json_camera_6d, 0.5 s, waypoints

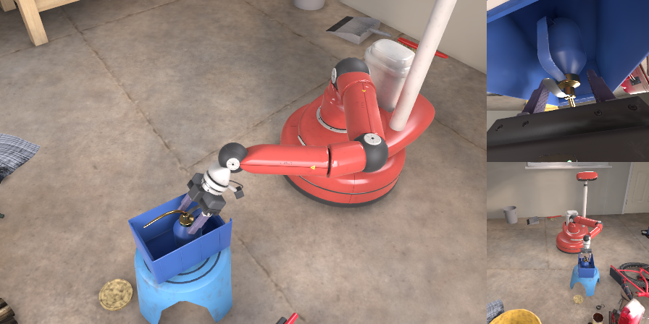R -151 155 1144, -57 74 36, 48 65 -59, 65. Camera 1252, 3 -69 -73
{"arm": {"position": [-0.151, 0.155, 1.144], "rotation": [0.671, 0.163, 0.723, 0.477, 0.651, -0.590], "gripper": 0.065}}

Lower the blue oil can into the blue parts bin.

{"arm": {"position": [-0.124, 0.088, 1.093], "rotation": [0.671, 0.164, 0.723, 0.478, 0.650, -0.590], "gripper": 0.065}}
